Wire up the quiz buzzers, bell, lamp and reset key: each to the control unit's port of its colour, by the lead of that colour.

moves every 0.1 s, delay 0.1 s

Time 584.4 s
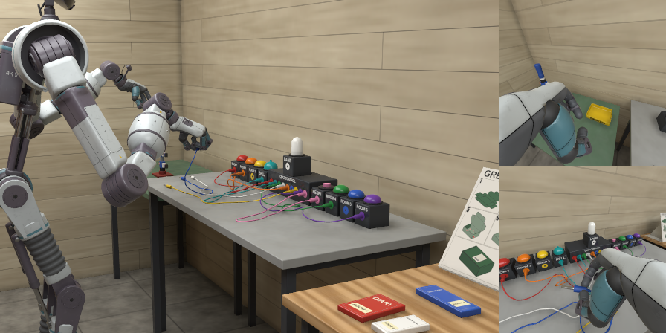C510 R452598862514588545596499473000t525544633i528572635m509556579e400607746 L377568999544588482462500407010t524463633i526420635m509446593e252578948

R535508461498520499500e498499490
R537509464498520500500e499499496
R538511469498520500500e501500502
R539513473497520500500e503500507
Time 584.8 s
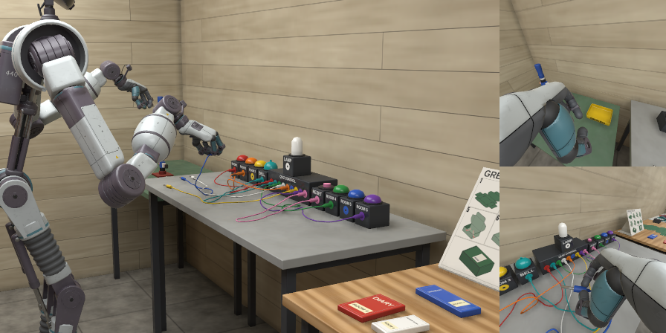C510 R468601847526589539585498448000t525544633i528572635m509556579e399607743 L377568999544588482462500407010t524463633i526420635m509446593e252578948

R540515478497520500500e506500514
R541515482497520500500e508499519
R542519486497520501500e510499524
R543520491497520501500e513498530
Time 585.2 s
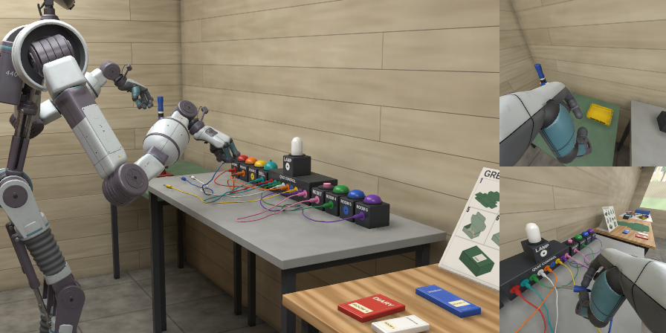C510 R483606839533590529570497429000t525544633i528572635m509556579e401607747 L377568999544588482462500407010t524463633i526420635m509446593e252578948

R544521494497520502500e515496534
R545521496497520502500e516494537
R545523497497519502500e517492538
R544525499498517502500e517490537
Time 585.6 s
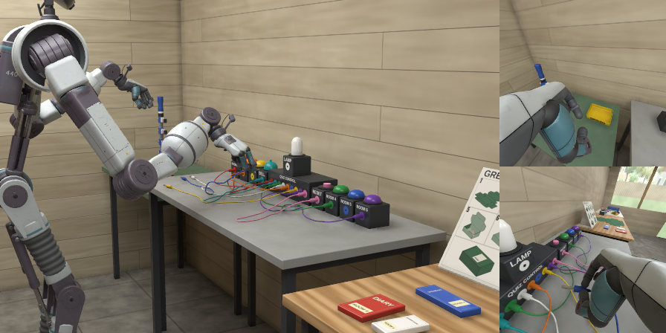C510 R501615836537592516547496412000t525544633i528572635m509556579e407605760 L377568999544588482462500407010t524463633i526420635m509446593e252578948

R538525501498513501500
R532522504499509500500
R526524506499505500500
R524523508
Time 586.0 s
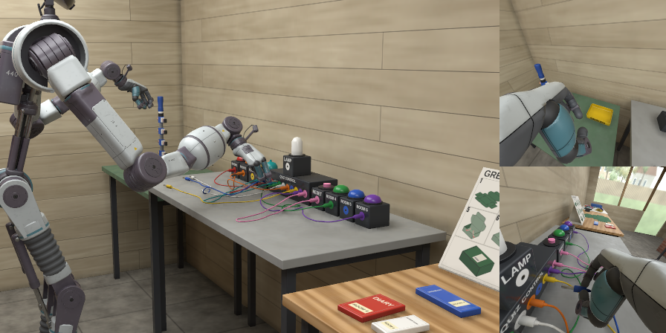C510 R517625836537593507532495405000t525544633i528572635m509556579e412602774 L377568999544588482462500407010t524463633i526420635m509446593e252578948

R520521508
R516518507
R509511505
R504504502
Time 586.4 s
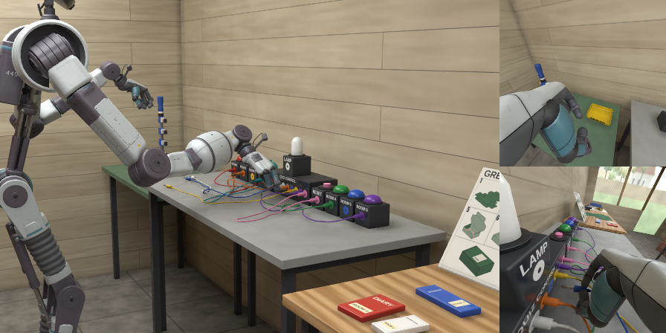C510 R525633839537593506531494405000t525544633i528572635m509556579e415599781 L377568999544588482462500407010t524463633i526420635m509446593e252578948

Rt500508497
Rt500505498i500495498m500500499
Rt500504498i499496498
R504499502501498500500i500496498
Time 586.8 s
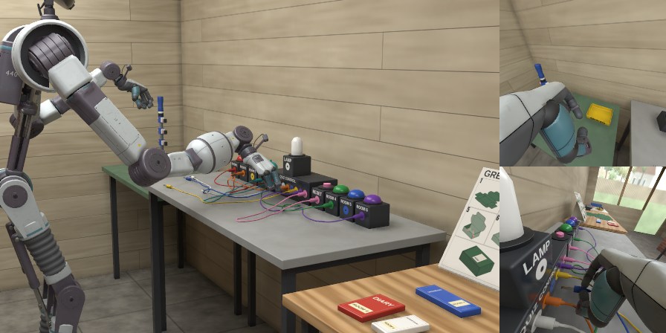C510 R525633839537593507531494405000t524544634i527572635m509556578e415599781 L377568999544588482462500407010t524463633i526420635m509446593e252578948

R508498504501496499500
R509498504501496499500m500500501e506496497
R508500504500496499500
R508500504
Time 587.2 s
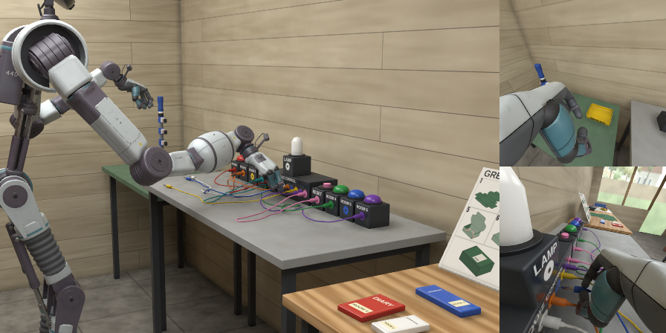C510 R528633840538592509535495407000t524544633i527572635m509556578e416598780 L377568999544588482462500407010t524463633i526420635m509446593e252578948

R506499504
R504499503
hold
R500500500
